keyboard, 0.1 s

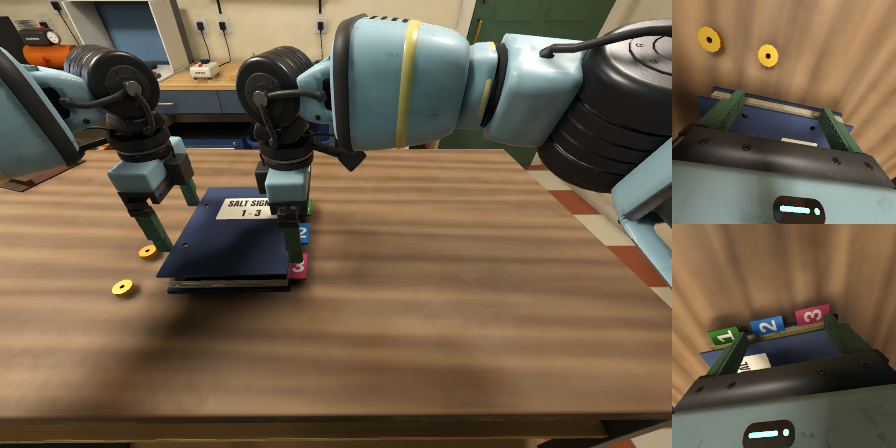R -60 289 322, 1 100 0, 2 0 -100, 104. L -260 290 343, -2 100 0, -2 0 100, 104. Base. Head -11 41. Camera 340, 0 66 75, 100 0 0

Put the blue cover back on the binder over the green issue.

R> f3 x1 L> f3 x1
